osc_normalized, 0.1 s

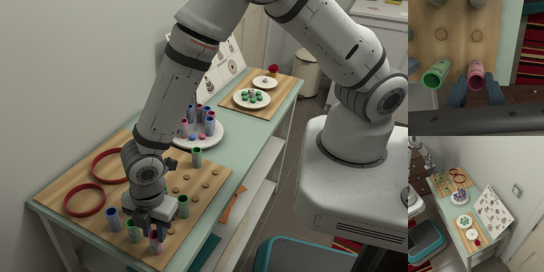R 479 316 826, 0 0 -100, -100 6 0, 27. Base. Camera 238 690 1447, 25 -75 -62, -95 -32 0

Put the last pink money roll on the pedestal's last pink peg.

[0.002, -0.002, 0.067, 0.000, 0.000, 0.000, 0.55, 0.000, 0.000, 0.000]
